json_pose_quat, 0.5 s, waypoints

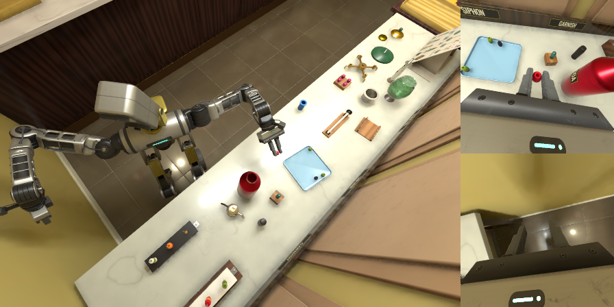R 236 -529 970, 13 -39 -91, -95 -31 0, 45. L 371 478 1001, 79 9 -61, 11 -99 0, 19. Base. Camera 618 96 1905, -33 18 -92, 41 91 4
{"right": {"position": [0.236, -0.529, 0.970], "rotation": [0.123, 0.791, -0.575, 0.169], "gripper": 0.045}, "left": {"position": [0.371, 0.478, 1.001], "rotation": [0.025, -0.897, -0.051, -0.439], "gripper": 0.019}, "base": [0.000, 0.000, 0.000]}

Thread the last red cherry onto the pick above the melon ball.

{"left": {"position": [0.384, 0.292, 1.082], "rotation": [0.015, -0.899, -0.030, -0.438], "gripper": 0.017}}
